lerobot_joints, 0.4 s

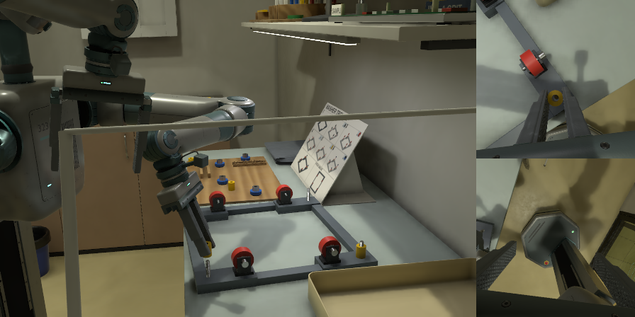R joints 159 42 -132 130 -35 80 -60, 334 -226 355, -21 0 -98, -85 -50 18, 128. L joints 85 11 -91 127 -117 98 107, 477 -38 100, 37 -5 -93, -12 -99 0, 22. Torso joints 661. Base. Camera 710 -953 594, -16 94 -29, 99 16 -3
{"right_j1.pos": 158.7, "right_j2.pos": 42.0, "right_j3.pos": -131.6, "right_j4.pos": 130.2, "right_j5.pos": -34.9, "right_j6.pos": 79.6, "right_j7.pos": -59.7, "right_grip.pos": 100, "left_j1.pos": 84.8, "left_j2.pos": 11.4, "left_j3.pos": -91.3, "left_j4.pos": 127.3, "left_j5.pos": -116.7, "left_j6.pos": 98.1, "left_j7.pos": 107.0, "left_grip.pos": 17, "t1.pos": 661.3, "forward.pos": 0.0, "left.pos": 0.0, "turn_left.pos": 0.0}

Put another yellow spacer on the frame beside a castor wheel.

{"right_j1.pos": 158.7, "right_j2.pos": 42.0, "right_j3.pos": -131.6, "right_j4.pos": 130.2, "right_j5.pos": -34.9, "right_j6.pos": 79.6, "right_j7.pos": -59.7, "right_grip.pos": 100, "left_j1.pos": 84.1, "left_j2.pos": 11.5, "left_j3.pos": -91.9, "left_j4.pos": 127.1, "left_j5.pos": -117.7, "left_j6.pos": 97.8, "left_j7.pos": 106.9, "left_grip.pos": 0, "t1.pos": 661.2, "forward.pos": 0.2, "left.pos": -0.1, "turn_left.pos": 0.0}
